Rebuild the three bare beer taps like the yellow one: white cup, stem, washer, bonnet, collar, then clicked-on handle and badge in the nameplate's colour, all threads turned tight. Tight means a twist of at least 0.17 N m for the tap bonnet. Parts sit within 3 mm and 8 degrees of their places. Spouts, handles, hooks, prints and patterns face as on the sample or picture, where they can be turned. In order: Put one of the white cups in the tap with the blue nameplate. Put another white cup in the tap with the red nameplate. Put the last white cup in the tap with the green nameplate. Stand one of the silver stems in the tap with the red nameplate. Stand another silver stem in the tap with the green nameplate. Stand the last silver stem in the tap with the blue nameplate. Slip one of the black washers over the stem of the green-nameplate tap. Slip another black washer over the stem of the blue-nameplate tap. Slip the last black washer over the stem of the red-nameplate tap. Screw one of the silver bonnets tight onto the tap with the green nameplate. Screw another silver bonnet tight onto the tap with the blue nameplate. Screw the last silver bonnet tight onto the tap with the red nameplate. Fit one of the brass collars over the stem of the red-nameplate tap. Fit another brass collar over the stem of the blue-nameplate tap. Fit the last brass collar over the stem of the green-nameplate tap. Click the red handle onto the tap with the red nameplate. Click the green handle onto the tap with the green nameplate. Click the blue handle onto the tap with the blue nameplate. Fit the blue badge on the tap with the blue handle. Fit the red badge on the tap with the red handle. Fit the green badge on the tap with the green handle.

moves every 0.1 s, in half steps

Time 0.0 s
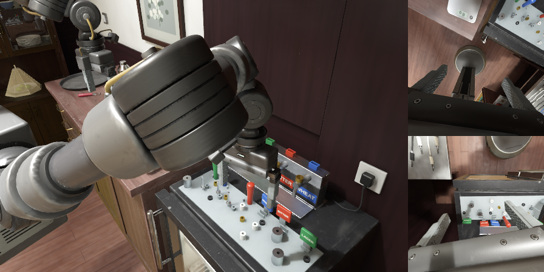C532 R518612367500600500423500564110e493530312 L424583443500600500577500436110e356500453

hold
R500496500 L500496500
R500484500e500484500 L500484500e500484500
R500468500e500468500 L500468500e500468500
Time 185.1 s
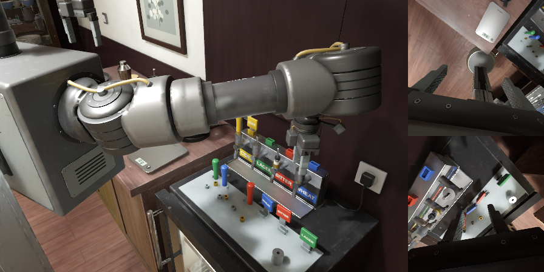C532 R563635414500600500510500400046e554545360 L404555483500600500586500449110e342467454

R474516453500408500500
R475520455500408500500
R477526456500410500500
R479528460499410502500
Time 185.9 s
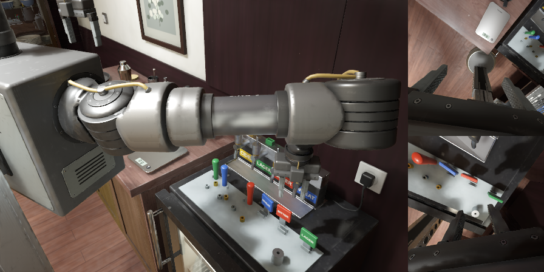C532 R554646398500600500599500485046e554551344 L404555483500600500586500449110e342467454

R483538469500408500500e497522477
R484538468500408500500e497526473
R484540468500408500500e497526473
R483542465500408500500
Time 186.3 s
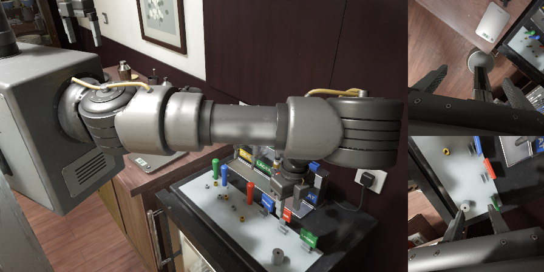C532 R551655391500600500587500549046e553556339 L404555483500600500586500449110e342467454

R482544464500408500500
R480546463500408500500
R477554459500408500500
R478558457500414500500
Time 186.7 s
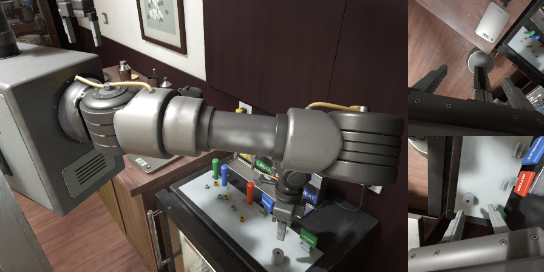C532 R547665383500600499538500592046e552560334 L404555483500600500586500449110e342467454

R483556465502438501500
R490548478502462501500e502504508
R494528490500482500500e504496516
hold
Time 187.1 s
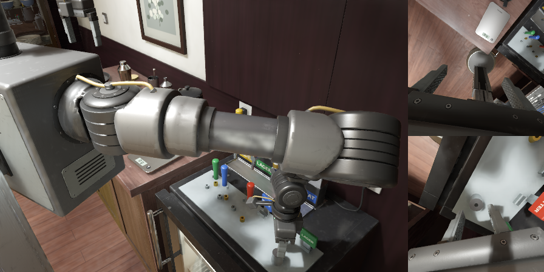C532 R545674379500600500514500599046e552562335 L404555483500600500586500449110e342467454

hold
hold
hold
hold
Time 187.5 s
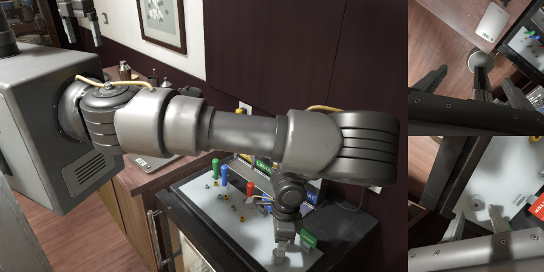C532 R545673379500600500514500599046e552561335 L404555483500600500586500449110e342467454

R500520500e506496517
R499538502e509502537
R501540503e509504537
R499534502e506506529
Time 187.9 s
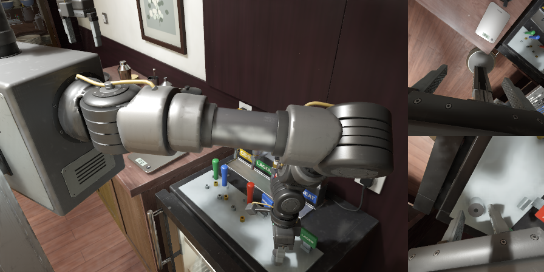C532 R545680379500600500514500599046e553562341 L404555483500600500586500449110e342467454

R500524500e504504521
R498516499e502506513
R498508499e501502505
Re501500503
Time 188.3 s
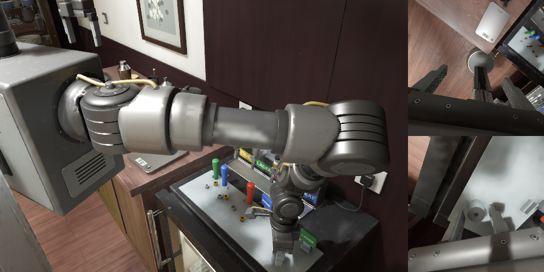C532 R544684379500600500514500599046e554563344 L404555483500600500586500449110e342467454

R500500500
hold
R500500500500500500481
hold
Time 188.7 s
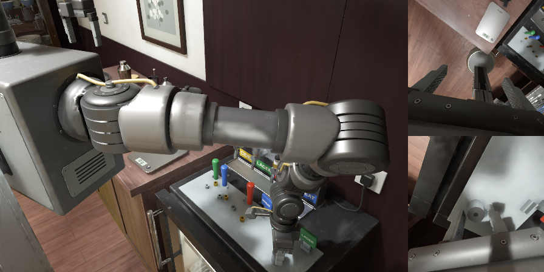C532 R545684379500600500514500599036e554563344 L404555483500600500586500449110e342467454

hold
hold
R500496500
R500480507500500500495
R502458520e497492482
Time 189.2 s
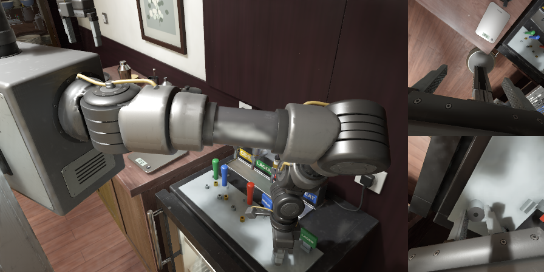C532 R545682379500600500514500599032e554562343 L404555483500600500586500449110e342467454

R507438548e498494492
R511426573e501498510
R516422592e506494538
R517422602
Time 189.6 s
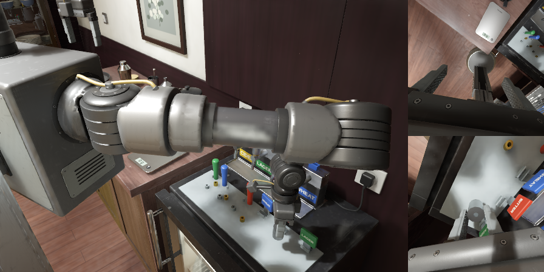C532 R547668393500600500514500599032e554561345 L404555483500600500586500449110e342467454

R518424605
R519424603
R517422602
R517422602e496452588
